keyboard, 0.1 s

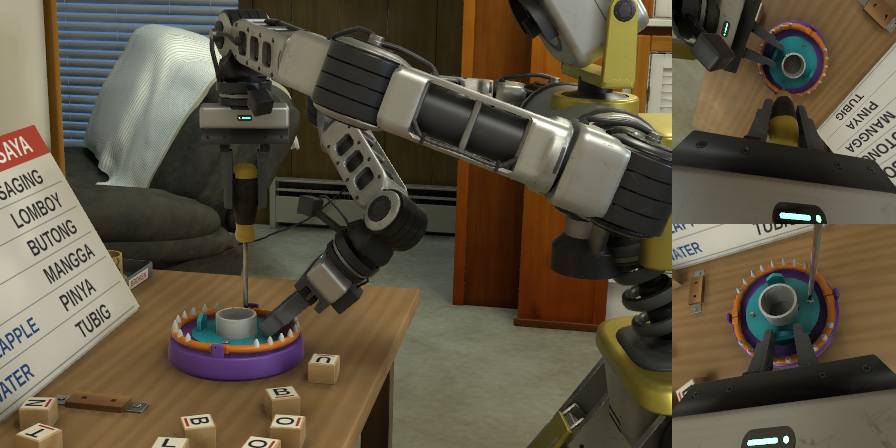R -74 470 1333, -72 68 14, 19 0 98, 26. L -114 322 1386, 0 100 -4, -100 0 -9, 31. Base. Camera 522, 0 25 97, 100 -1 0

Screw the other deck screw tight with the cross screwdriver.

R> x10 L> q12 x9
